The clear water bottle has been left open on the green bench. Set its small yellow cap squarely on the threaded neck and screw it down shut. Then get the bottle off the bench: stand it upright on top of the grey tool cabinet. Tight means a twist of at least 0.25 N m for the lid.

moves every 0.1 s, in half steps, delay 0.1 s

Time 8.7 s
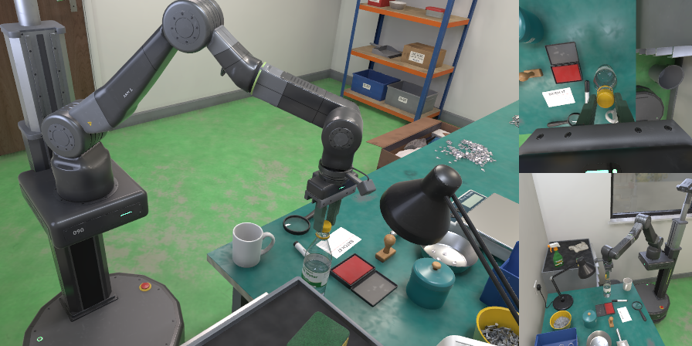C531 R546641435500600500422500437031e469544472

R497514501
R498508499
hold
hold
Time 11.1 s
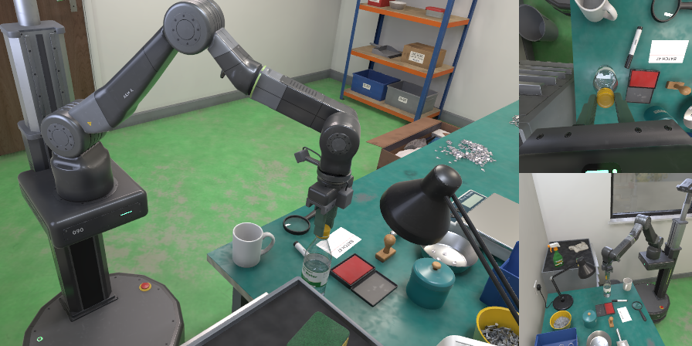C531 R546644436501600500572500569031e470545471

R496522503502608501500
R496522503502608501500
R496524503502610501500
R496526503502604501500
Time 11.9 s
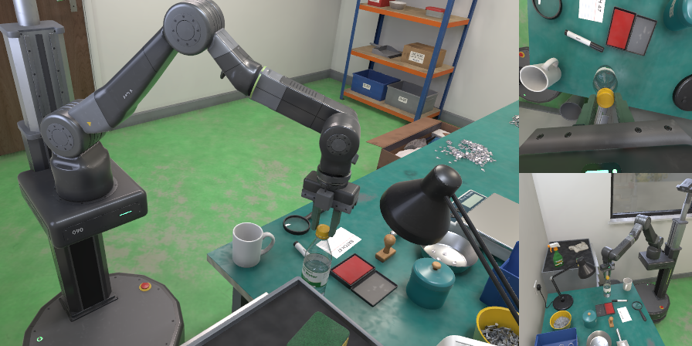C531 R546644435501600500584499446031e471545471

R498532503502546501500
R498534503502546501500
R498534503501546503500
R497534501501546503500
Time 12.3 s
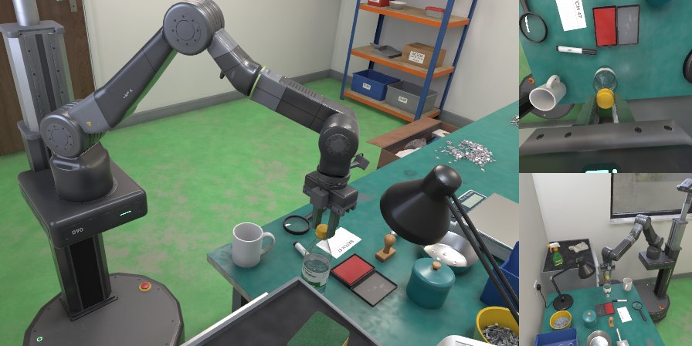C531 R546645436501600500562499422032e471545471

R497528501500544500500
R497528501500546500500
R497530501502548501500
R497530501502546501500
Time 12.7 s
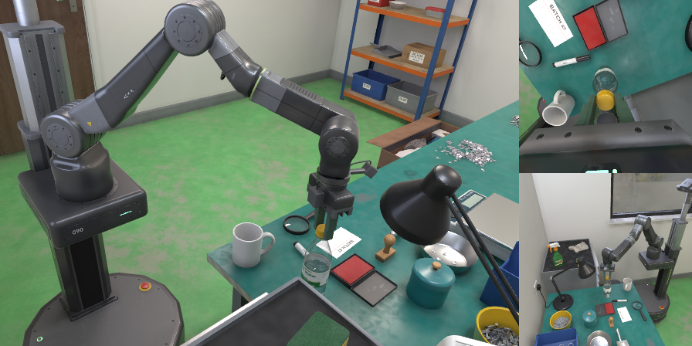C531 R546646436501600499535499406031e471546471

R497528501501540503500
R497528501501532503500
R496528500502524501500
R496528500502518501500
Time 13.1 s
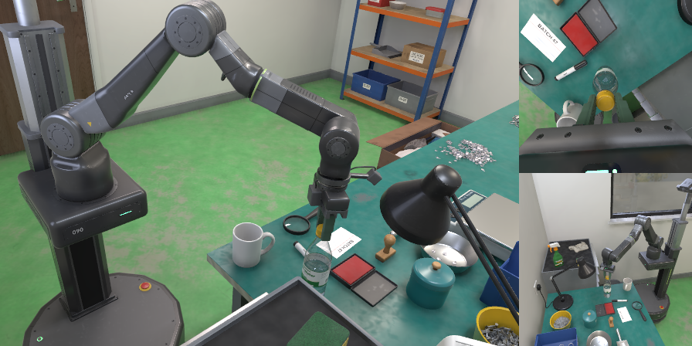C531 R546646436501600500511500401031e471546471

R496528500501512503500
hold
hold
R496514500
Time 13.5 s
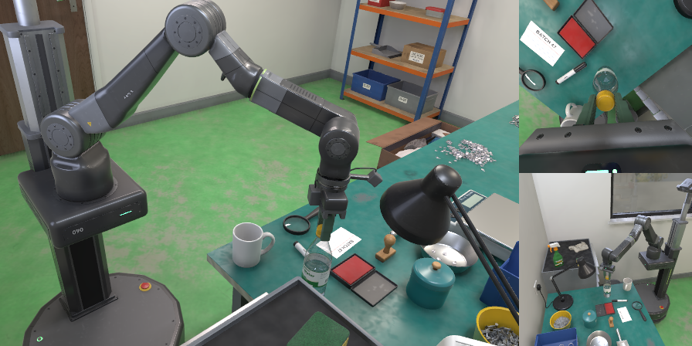C531 R546646436501600500506500400030e471546471

R496502500501504503512
R496498500
hold
hold
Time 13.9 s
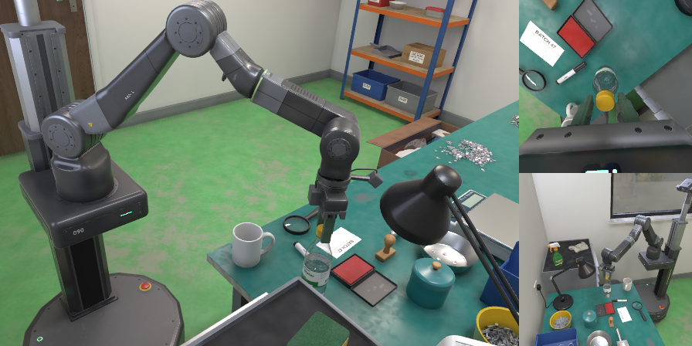C531 R546647436500600500504500400043e471546471

R497496501499500497500
R497494501501500482500
R497494501501500469500
R497492498501500462500
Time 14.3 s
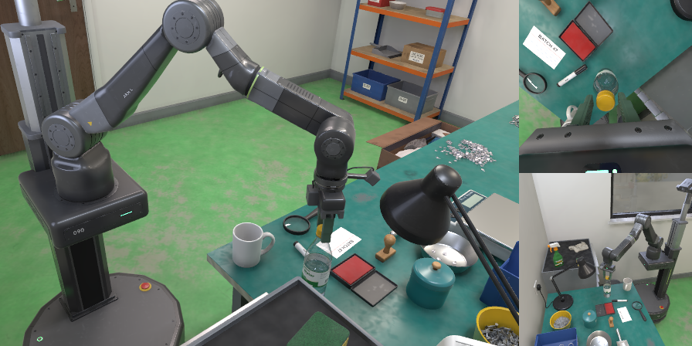C531 R546646436508600500504500400042e469544471

R498492499502500460500
R500492500502500460500
R500492500503500463500
R498494499502500471500
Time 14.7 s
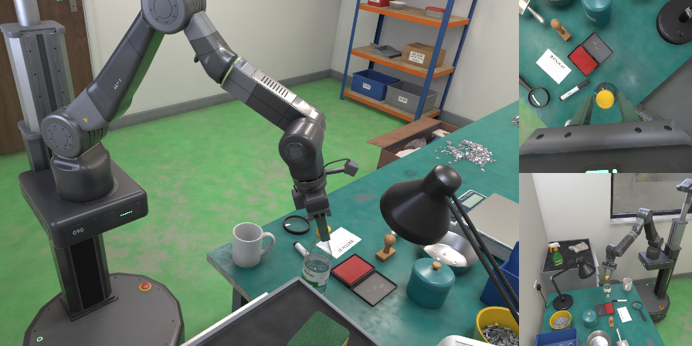C531 R546645436537593502504500400042e460535471

R496496500501500482500
R497498501
R497498501499500497500
hold
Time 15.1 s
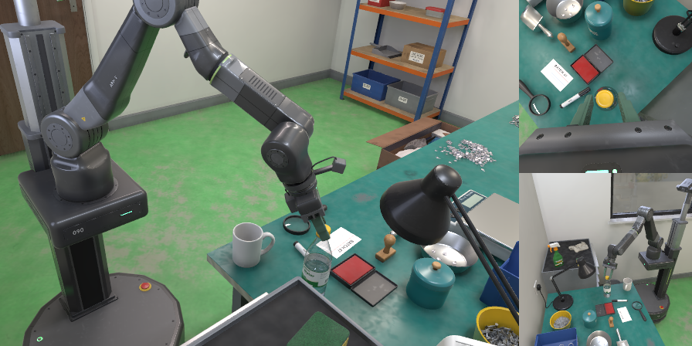C531 R546644435547588502504500400042e457533471

R497498501500500500460
R497498501500500500460
R497498501500500500460
hold
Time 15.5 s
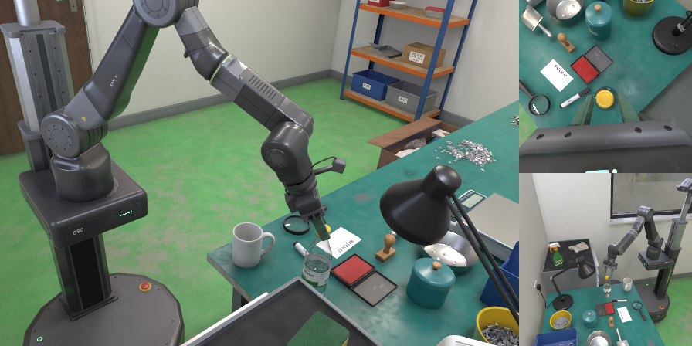C531 R546644435547588502504500400032e457532471

R498498499500500500490
R498498499500500500490
R497498501500500500490
hold
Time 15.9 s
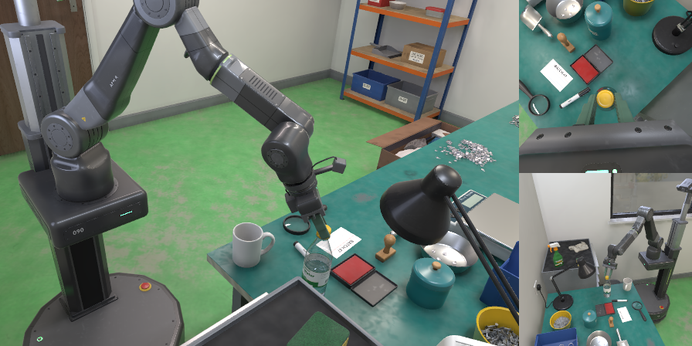C531 R546644435547588502504500400031e457533471

hold
hold
hold
hold
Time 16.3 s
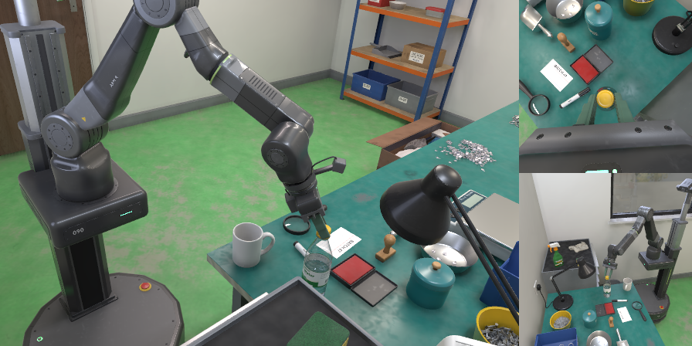C531 R546644435547588502504500400030e457533471

R497476501
R497450501
R497420501
R497404501
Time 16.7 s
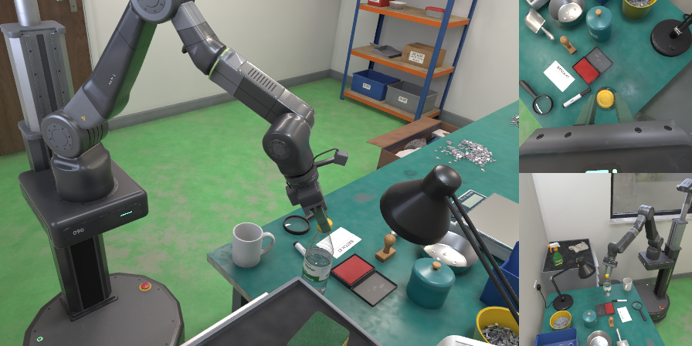C531 R546638436547588502504500400030e454531471

R498394499501502498500
R497394501501504498500
R498394499500506500500
R497394501500506500500
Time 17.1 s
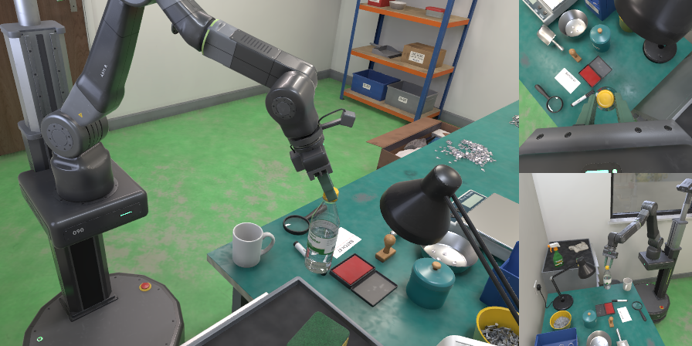C531 R546616436547588501502500400030e446524474

R497394498500506500500
R493396496500506500500
R488400484500508500500
R480406470499510497500
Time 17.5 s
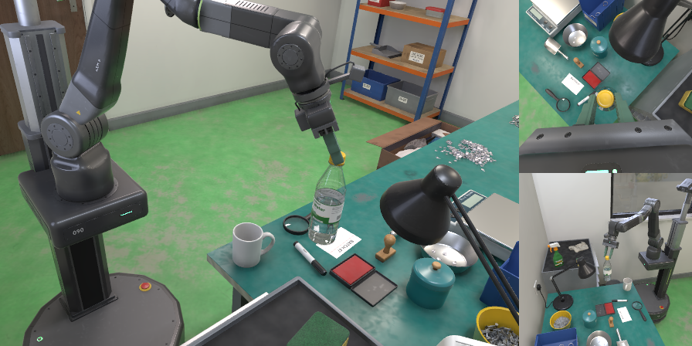C531 R545591434546589499496500400030e437520477

R467424447499512497500
R455444429500514500500
R447470418500516500500
R446488412500516500500
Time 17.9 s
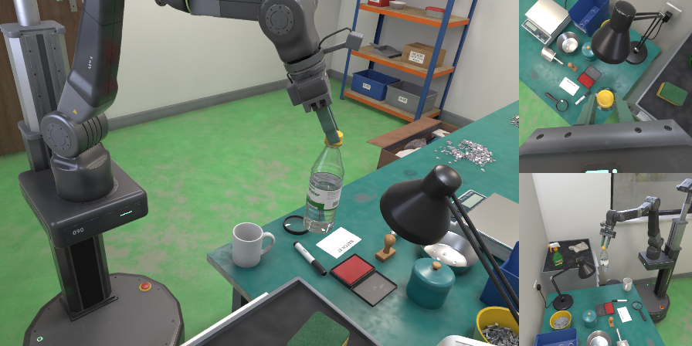C531 R539580422546588495488500401030e434518475

R444498411500516500500
R446500412498516499500
R445500414498514499500
R445500414500514500500
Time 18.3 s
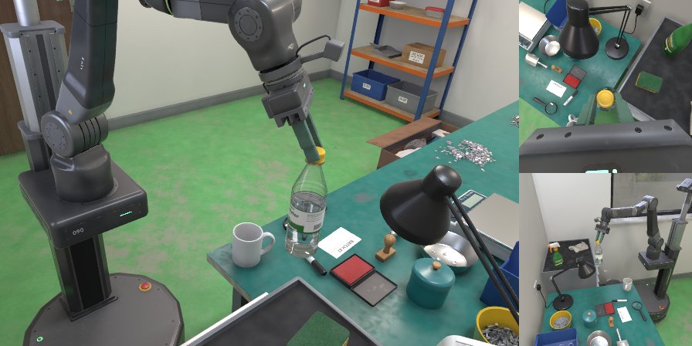C531 R528580403546588489476500403030e430518470

R444500411500516500500
R446500412498516499500
R446500412498516499500
R446500412500514500500
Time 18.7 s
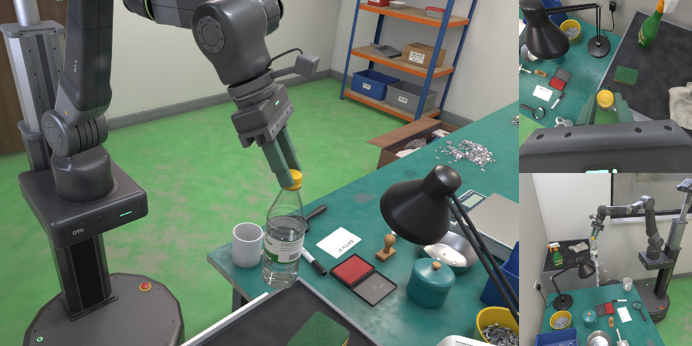C531 R515580381544588483464500407030e428519462

R446500412500514500500
R446500412500516500500
R447500415499516502500
R447500415497516501500
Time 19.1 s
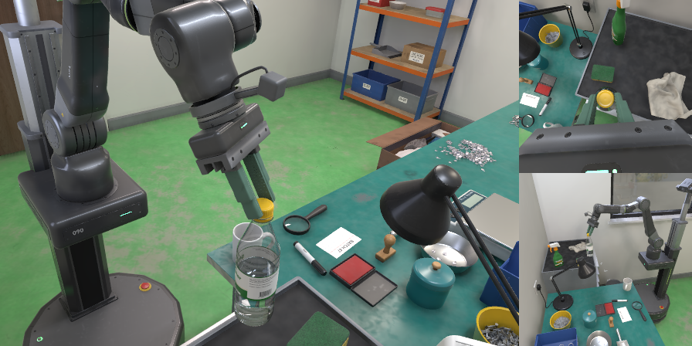C531 R505581365542588480455501411030e428522455

R449500419498514499500
R454498426500512500500
R465498444500510500500
R475498463498508499500
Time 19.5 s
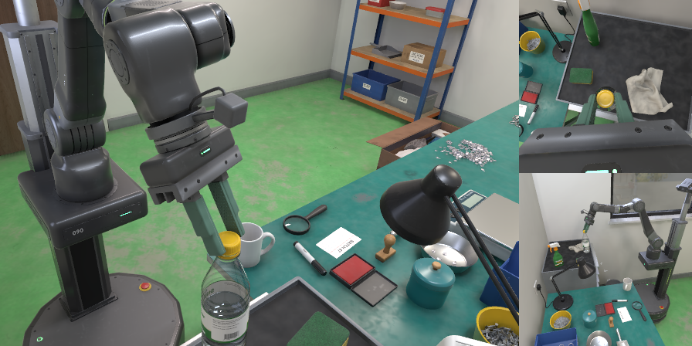C531 R495581347539589475447500415030e428526445

R486496483
hold
hold
hold
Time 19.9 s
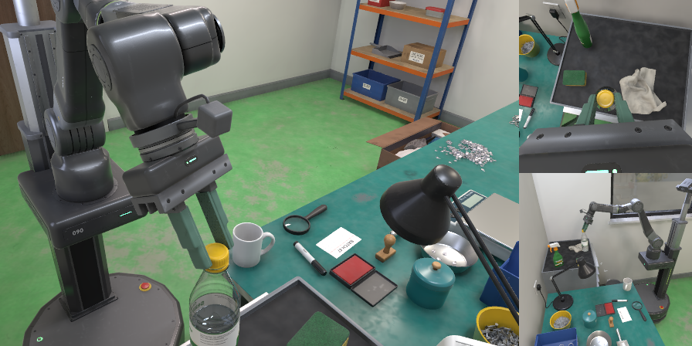C531 R493582343539588474445500417030e428527442

hold
hold
R500496504
hold
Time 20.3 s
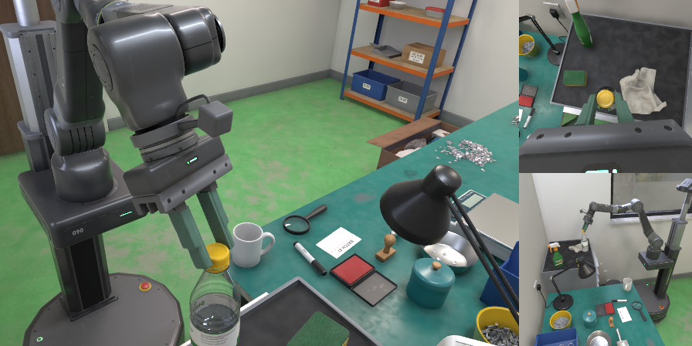C531 R493582344539588474445500417030e428527442

hold
R498498503
hold
hold
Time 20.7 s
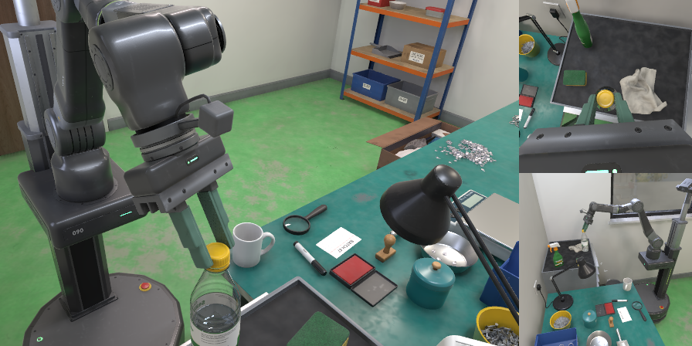C531 R493582344539588474445500417030e428527443

R498514503
R498530503
R499534502
R499528502
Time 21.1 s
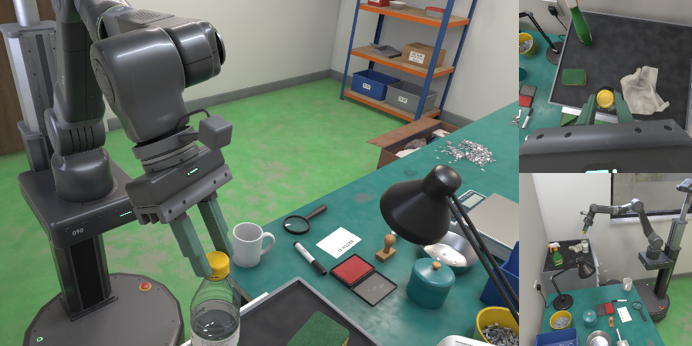C531 R493586344539588474445500417030e428527443

R498520503
R498512503
R499508502
R499508502
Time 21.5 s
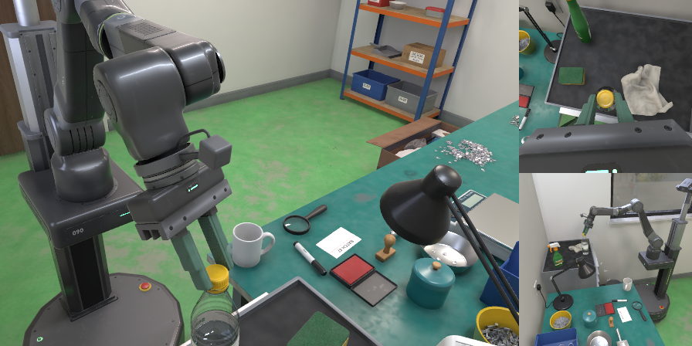C531 R493591344539588474445500417030e428527442

hold
hold
R499502502500500500516
hold
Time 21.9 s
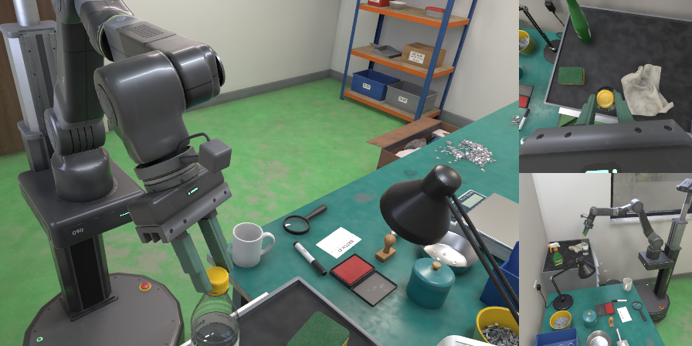C531 R493592344539588474445500417030e428528442

hold
hold
hold
hold
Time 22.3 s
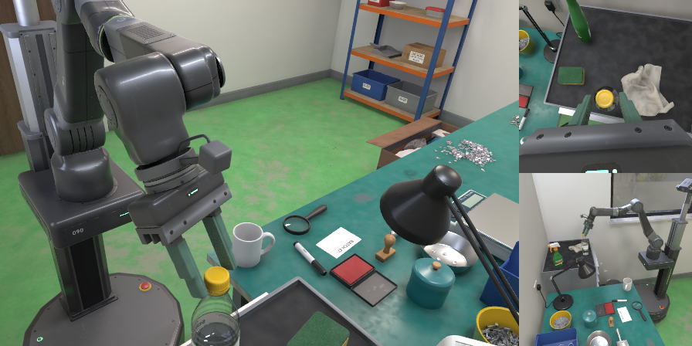C531 R493592344539588474445500417046e428528442

R494486506500500500505
R484466512
R474446518500500500508
R469432522
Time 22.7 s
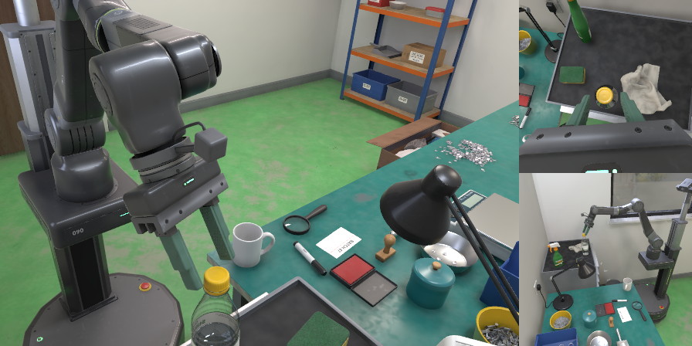C531 R491588345539588474445500417059e427526443

R468426524500500500507
R467428523
R471438518500500500504
R480454516
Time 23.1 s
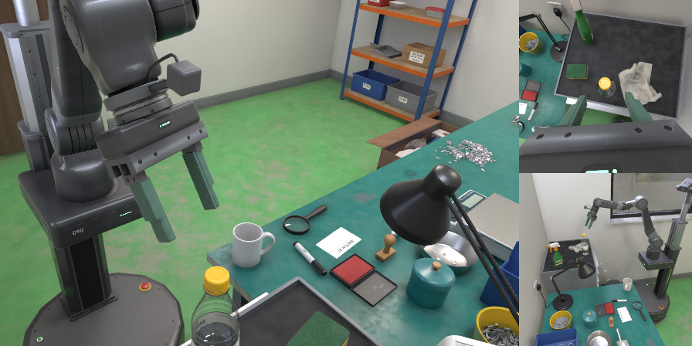C531 R484573350539588474445500417071e422522449

R490472510
R494488506
hold
hold
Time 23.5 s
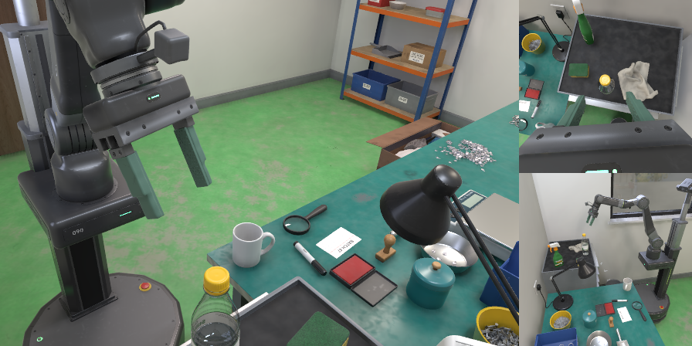C531 R482568351539588474445500417070e420520451

R499498502
hold
hold
hold
